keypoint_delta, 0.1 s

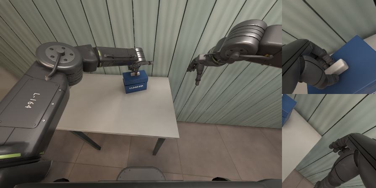R 237 263 349, 0 100 0, 0 0 100, 81, tips 13 -10 103, 18 89 104, 3 90 105, -11 90 102, -24 88 86. L -41 385 544, -5 100 7, 30 8 -95, 11, tips 12 -26 104, 20 -49 106, 5 -50 105, -8 -35 47, -18 -35 43. Base. Camera 526, 0 74 67, 100 0 0

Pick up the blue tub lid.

R500500500499500500499500500 L498505501497499511504500490t503484495i498509497m500507497r499499500l500500501 B500500500
